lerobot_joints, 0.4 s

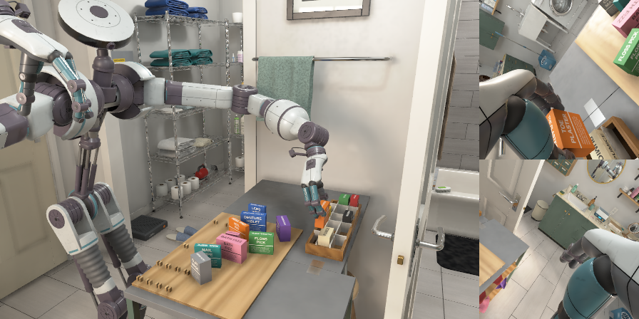R joints 3 77 65 119 90 -107 19, 405 -563 1390, 0 0 -100, 100 0 0, 119, tips 21 -14 152, 30 130 154, 6 130 155. L joints 100 29 -96 72 114 -43 -76, 864 17 993, 40 -6 -91, 14 99 0, 65, tips 22 -15 153, 34 -101 155, 9 -101 154. Torso joints 525. Base. Camera 952 -1081 1490, -31 90 -29, 95 32 -1
{"right_j1.pos": 3.3, "right_j2.pos": 77.5, "right_j3.pos": 65.2, "right_j4.pos": 119.4, "right_j5.pos": 90.1, "right_j6.pos": -106.7, "right_j7.pos": 18.7, "right_grip.pos": 100, "right_thumb_x.pos": 21.3, "right_thumb_y.pos": -13.6, "right_thumb_z.pos": 151.9, "right_index_x.pos": 30.0, "right_index_y.pos": 129.6, "right_index_z.pos": 153.6, "right_middle_x.pos": 5.7, "right_middle_y.pos": 130.2, "right_middle_z.pos": 154.5, "left_j1.pos": 99.7, "left_j2.pos": 29.2, "left_j3.pos": -95.7, "left_j4.pos": 72.2, "left_j5.pos": 113.5, "left_j6.pos": -42.8, "left_j7.pos": -76.1, "left_grip.pos": 55, "left_thumb_x.pos": 21.6, "left_thumb_y.pos": -15.0, "left_thumb_z.pos": 153.5, "left_index_x.pos": 34.1, "left_index_y.pos": -100.6, "left_index_z.pos": 154.5, "left_middle_x.pos": 9.3, "left_middle_y.pos": -101.0, "left_middle_z.pos": 154.5, "t1.pos": 525.1, "forward.pos": 0.0, "left.pos": 0.0, "turn_left.pos": 0.0}

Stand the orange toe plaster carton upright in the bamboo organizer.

{"right_j1.pos": 3.3, "right_j2.pos": 77.4, "right_j3.pos": 65.3, "right_j4.pos": 119.4, "right_j5.pos": 90.2, "right_j6.pos": -106.8, "right_j7.pos": 18.8, "right_grip.pos": 100, "right_thumb_x.pos": 21.2, "right_thumb_y.pos": -13.5, "right_thumb_z.pos": 151.9, "right_index_x.pos": 30.0, "right_index_y.pos": 129.5, "right_index_z.pos": 153.6, "right_middle_x.pos": 5.7, "right_middle_y.pos": 130.2, "right_middle_z.pos": 154.5, "left_j1.pos": 96.0, "left_j2.pos": 23.7, "left_j3.pos": -92.0, "left_j4.pos": 57.8, "left_j5.pos": 117.0, "left_j6.pos": -46.6, "left_j7.pos": -86.5, "left_grip.pos": 42, "left_thumb_x.pos": 22.3, "left_thumb_y.pos": -28.9, "left_thumb_z.pos": 152.3, "left_index_x.pos": 32.8, "left_index_y.pos": -93.5, "left_index_z.pos": 154.7, "left_middle_x.pos": 9.0, "left_middle_y.pos": -93.9, "left_middle_z.pos": 153.4, "t1.pos": 525.4, "forward.pos": 0.0, "left.pos": 0.0, "turn_left.pos": 0.0}
